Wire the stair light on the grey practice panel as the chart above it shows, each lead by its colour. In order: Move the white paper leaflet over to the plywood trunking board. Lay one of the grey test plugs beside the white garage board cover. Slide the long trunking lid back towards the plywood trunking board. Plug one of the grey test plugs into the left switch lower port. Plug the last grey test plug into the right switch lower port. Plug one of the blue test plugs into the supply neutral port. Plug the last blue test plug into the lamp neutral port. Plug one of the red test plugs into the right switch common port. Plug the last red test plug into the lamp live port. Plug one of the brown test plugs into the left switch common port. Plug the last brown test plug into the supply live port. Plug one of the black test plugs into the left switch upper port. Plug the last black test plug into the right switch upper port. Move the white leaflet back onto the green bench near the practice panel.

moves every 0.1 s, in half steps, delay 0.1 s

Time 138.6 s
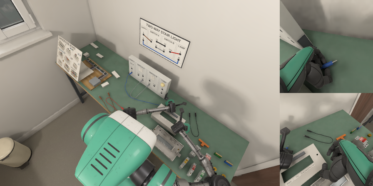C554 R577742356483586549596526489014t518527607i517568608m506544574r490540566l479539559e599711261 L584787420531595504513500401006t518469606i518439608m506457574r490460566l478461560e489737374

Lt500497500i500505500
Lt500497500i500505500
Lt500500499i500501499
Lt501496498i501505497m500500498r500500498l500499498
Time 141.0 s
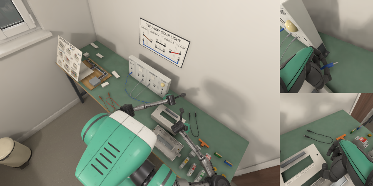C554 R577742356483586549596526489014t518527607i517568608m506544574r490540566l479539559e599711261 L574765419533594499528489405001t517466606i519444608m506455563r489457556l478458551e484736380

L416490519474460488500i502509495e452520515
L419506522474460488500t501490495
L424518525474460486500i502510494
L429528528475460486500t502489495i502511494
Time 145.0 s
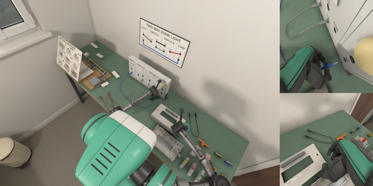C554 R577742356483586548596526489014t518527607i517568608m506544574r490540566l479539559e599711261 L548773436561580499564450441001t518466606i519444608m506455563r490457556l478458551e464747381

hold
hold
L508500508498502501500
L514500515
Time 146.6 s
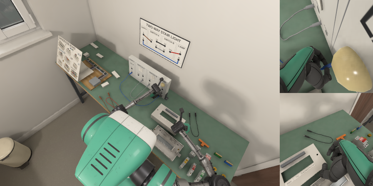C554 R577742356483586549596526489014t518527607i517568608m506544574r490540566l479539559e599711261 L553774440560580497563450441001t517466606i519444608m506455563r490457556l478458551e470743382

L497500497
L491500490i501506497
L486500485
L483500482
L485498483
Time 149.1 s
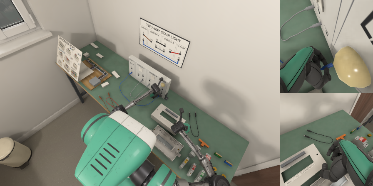C554 R577742356483586549596525489014t518527607i517568608m506544574r490540566l479539559e599711261 L553773440561579497563450440001t516465606i519444608m506455563r490457556l478458551e469743382

Lt502490496i502510494
Lt503489495i502511493
L502498501
L498498499
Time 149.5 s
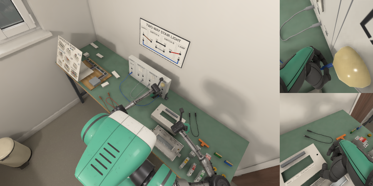C554 R577742356483586549596526489014t518527607i517568608m506544574r490540566l479539559e599711261 L553773440561579497562450440000t516465606i519444608m506455563r490457556l478458551e469743382

L492500494
L488500487
L483500484t502493497i502508495e479508499
L483498484t501496498i501506497
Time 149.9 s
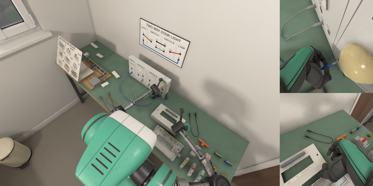C554 R577743356483586548596526489014t518527607i517568608m506544574r490540566l479539559e599711261 L551773438561579497562450440001t517465606i519445608m506455563r490457556l478458551e468745381

L486498485
L491500490
L494500493
L496500495
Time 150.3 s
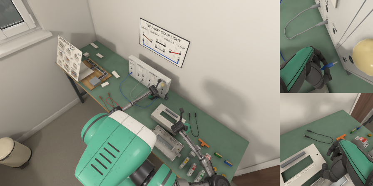C554 R577742356483586549596526489014t518527607i517568608m506544574r490540566l479539559e599711261 L548773436561579497562450440001t518466606i519445608m506455563r490457556l478458551e464746381

L497498497
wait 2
L500500500
hold
L502500501
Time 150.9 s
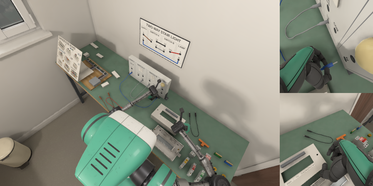C554 R577742356483586548596526489014t518527607i517568608m506544574r490540566l479539559e599711261 L548773435561579497562450440001t518466606i519445608m506455563r490457556l478458551e463747381

L509502510498504501500
L517504518499508502500
L517504518
L512502513
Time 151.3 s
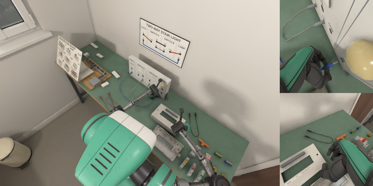C554 R577742356483586548596526489014t518527607i517568608m506544574r490540566l479539559e599711261 L551773438560580495561450438001t518466606i519445608m506455563r490457556l478458551e467744382

L506500509
L508498506
L508498506
L505500505
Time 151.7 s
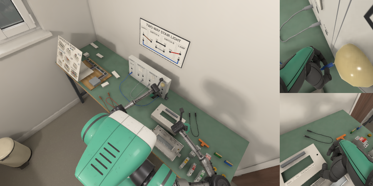C554 R577742356483586549596526489014t518527607i517568608m506544574r490540566l479539559e599711261 L552773440560580495561450438001t518466606i519445608m506455563r490457556l478458551e468743382

L505500505
L505498505
L503498503
Lt501494498i501507496
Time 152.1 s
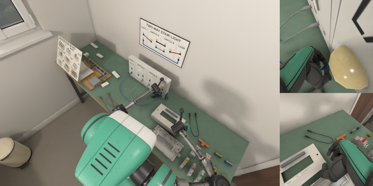C554 R577742356483586549596526489014t518527607i517568608m506544574r490540566l479539559e599711261 L553773441560580495561450438001t517465606i519445608m506455563r490457556l478458551e470742382

Lt501493497i501508495
Lt502492497i502509495
Lt502489495i503512493r500500501l501501501
L504498505503498497500t503481489i504518486m500501501r500501501
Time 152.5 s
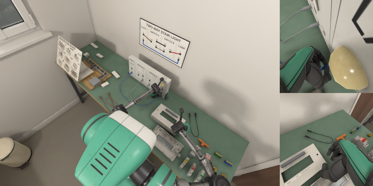C554 R577742356483586549596526489014t518527607i517568608m506544574r490540566l479539559e599711261 L553773441560580495561450438001t517465606i519445608m506455563r490457556l478458551e470742382

L506496509505496495500t504475483i506523480
L509496512507496494500t505475483i506524480
L512496515507496494500t505475483r500499499
L514496515m500499499l500500499
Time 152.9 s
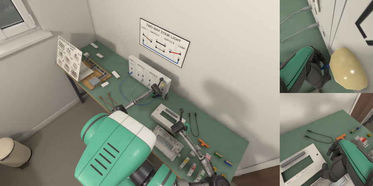C554 R577742356483586549596525489014t518527607i517568608m506544574r490540566l479539559e599711261 L554773442562578499561450438000t516464606i519445608m506456564r490458557l478459552e469743382

L515496517i506525479
L517496518501500498500i506525480
L517498518
hold
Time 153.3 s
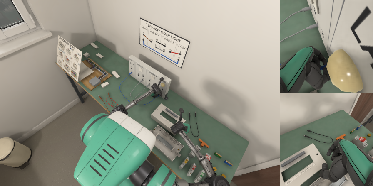C554 R577742355483586549596525489014t518527607i517568608m506544574r490540566l479539559e599711261 L555773443563577500561450438000t514464605i519444608m506455563r490457556l478459551e471742382

hold
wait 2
L514498513
L508498508
L502500499
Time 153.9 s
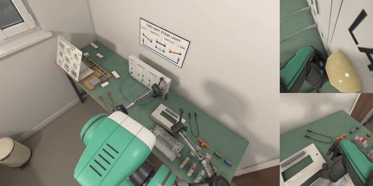C554 R577742355483586549596525489014t518527607i517568608m506544574r490540566l479539559e599711261 L555773443564577500561450438000t513464605i518444609m506455563r490457556l478459551e471742382

L499500496
L499500498
L502500501
L508500506
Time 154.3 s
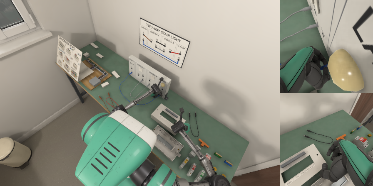C554 R577742356483586548596526489014t518527607i517568608m506544574r490540566l479539559e599711261 L555773443564577500561450438000t515464605i519444608m506455563r490457556l478459551e470743382

L511500509
L514500513
L514500515
L514500515
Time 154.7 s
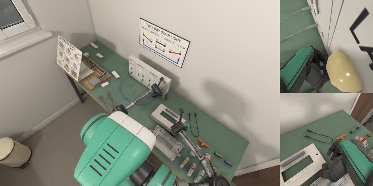C554 R577742355483586549596525489014t518527607i517568608m506544574r490540566l479539559e599711261 L555773443563577500561450438000t514464605i518444608m506455563r490457556l478459551e471742382

hold
hold
hold
L503500503
L496502495t506481489i505520486
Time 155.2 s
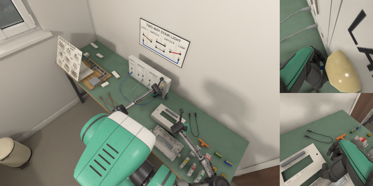C554 R577742355483586549596525489014t518527607i517568608m506544574r490540566l479539559e599711261 L555773443564577501561450438000t514464605i518444609m506455563r490457556l478459551e470742382

L496502495t501493497i501508496
Lt499500500i500499500
L499502496t499501500
Lt499502500i500498500
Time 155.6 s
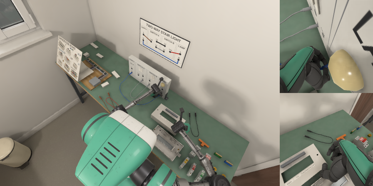C554 R577742356483586549596526489014t518527607i517568608m506544574r490540566l479539559e599711261 L555772443564577501560450438002t514465606i518442609m506455563r490457556l478459551e470743382

Lt499502499
Lt499505499i499494499m500501502r500501501l500501501
Lt502506501i499494499m500501505r500500503l501502503
Lt503504501i499496499m500500506r500501505l501501505
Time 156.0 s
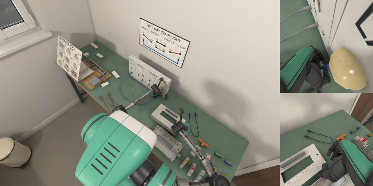C554 R577742356483586548596526489014t518527607i517568608m506544574r490540566l479539559e599711261 L555773442564577500560450438009t514470605i518437608m506456565r490457557l478460552e469743381

Lt503500501m500500506r500501503l501501503
Lt502498500i500501500m500500505r500503504l500500502
L495500497m500501505r500501504l500500502
L492500494m500500502r500501505
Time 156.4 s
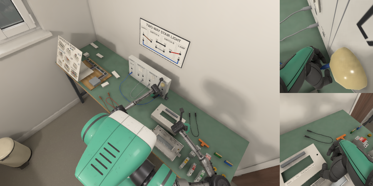C554 R577742356483586549596526489014t518527607i517568608m506544574r490540566l479539559e599711261 L554773442564577500560450438009t517470606i518436608m506456572r490460563l478461556e469744381

L489498491m500500502r500500502l500500502
L491498490m500500501r500500502
L491500490l500500502e486504504
L491500490
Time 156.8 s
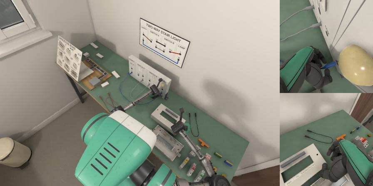C554 R577742356483586549596526489014t518527607i517568608m506544574r490540566l479539559e599711261 L553773440564577500560450438008t517470606i518437608m506456574r490460566l478461558e467745381

Ll501500501
hold
hold
Lt501496501i501505500
hold
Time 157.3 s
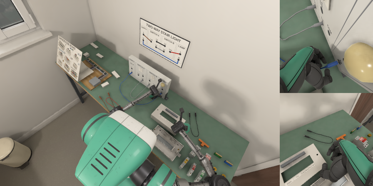C554 R577742356483586549596526489014t518527607i517568608m506544574r490540566l479539559e599711261 L552773439564577500560450438008t517469606i518437608m506456574r490460566l479461559e465746381

Lt500496500i500505500
Li500505500
Lt500498500i501505500
Lt500498500i501505500
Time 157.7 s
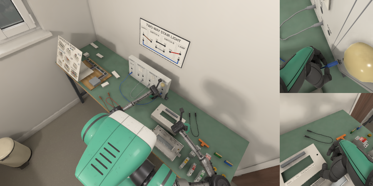C554 R577742356483586549596526489014t518527607i517568608m506544574r490540566l479539559e599711261 L552773439564577500560450438000t517465607i519444608m507456574r490460566l479461559e465746381

Lt500502500i500501500
Lt501492495i502509494m500500499r500500498l500500499
Lt502483489i503517488m500500497r500500497l500500497
Lt503476484i504522482r500500497
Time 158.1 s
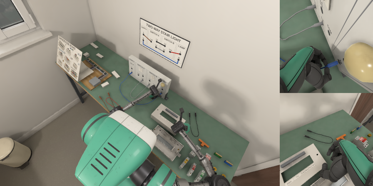C554 R577742356483586548596526489014t518527607i517568608m506544574r490540566l479539559e599711261 L552773439564577500561450438000t518465606i521446608m507456573r490460565l479461558e465746381

Lt504475482i504523480m500500497r500500497l501499498
Lt504475483i505522481m500500497r500500497l501499498
Li505522483m500500497r500500497l501499498
Lm500500497r500500497l500500498
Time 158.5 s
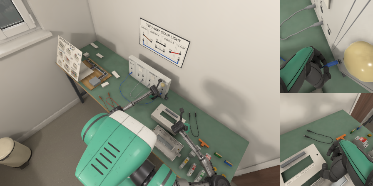C554 R577742356483586549596526489014t518527607i517568608m506544574r490540566l479539559e599711261 L552774439564577500561450438000t517462605i519448607m507456569r490460561l479459555e465746381

Li505523482m500500497r500500497l500500498
Lt504477484i506523480m500500497l500500498
hold
Lt504476483m500500497r500499498l500499498
hold
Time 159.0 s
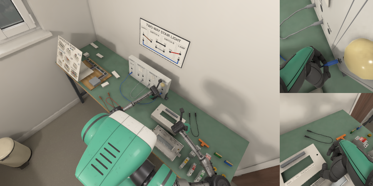C554 R577742356483586549596526489014t518527607i517568608m506544574r490540566l479539559e599711261 L552774439564577500561450438000t518459605i519450607m507456565r490460558l479459552e465746381

L500492508t504476482i506523479m500499498
L506490513r499498499
L509488516t505475481
L510488520
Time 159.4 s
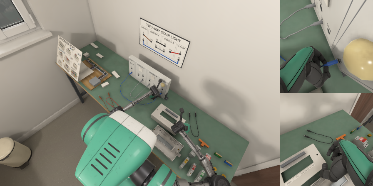C554 R577742356483586549596526489014t518527607i517568608m506544574r490540566l479539559e599711261 L552774439563577500561450438000t517459606i519450608m507455563r490458556l478458551e466745381

L512488522i506523478
L512488522
hold
hold
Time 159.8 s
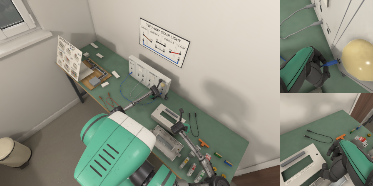C554 R577742355483586549596525489014t518527607i517568608m506544574r490540566l479539559e599711261 L552774439563577500561450438000t517458606i519450608m507455563r490457556l478458551e467745381

L503490510
L498490499
L498492499
hold
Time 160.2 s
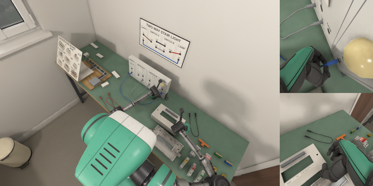C554 R577743356483586548596526489014t518527607i517568608m506544574r490540566l479539559e599711261 L552774439564577501561450438000t517458606i519450608m507455563r490457556l478458551e466746381

L504492507
L512492513
L515492519
L518492522
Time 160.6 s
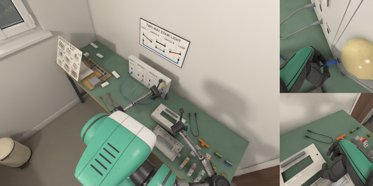C554 R577742355483586549596525489014t518527607i517568608m506544574r490540566l479539559e599711261 L553774439563577500561450438000t517458606i519450608m507455562r490457556l478458551e467745381

L516490521
L509488518i506524477
Lt506475480
hold
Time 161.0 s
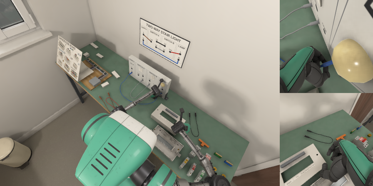C554 R577742356483586549596526489014t518527607i517568608m506544574r490540566l479539559e599711261 L555774440564577500561450438000t516458606i519450608m507454562r490457556l478458551e469744381

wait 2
L505494509
L506500507
L504500505
L501498502
